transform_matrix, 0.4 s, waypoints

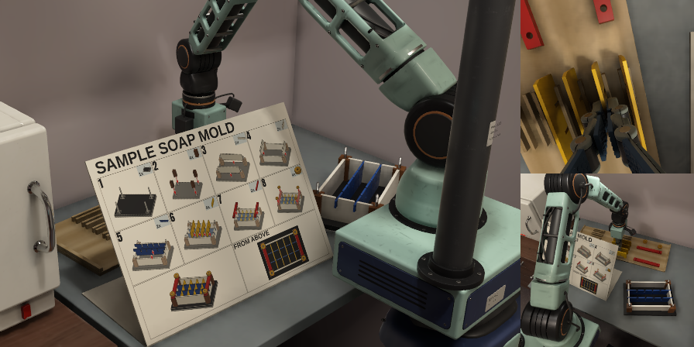R 569 14 50, 0 1 -100, -100 -7 0, 3. Base. Camera -543 996 796, 62 -65 -43, -71 -70 3
matrix: 0.067 -0.998 -0.004 0.569 -0.998 -0.067 0.005 0.014 -0.005 0.004 -1.000 0.050; gripper: 0.003
base: 0.000 0.000 0.000

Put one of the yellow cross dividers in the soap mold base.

matrix: 0.111 -0.994 -0.008 0.568 -0.994 -0.111 0.007 0.007 -0.008 0.007 -1.000 0.126; gripper: 0.000
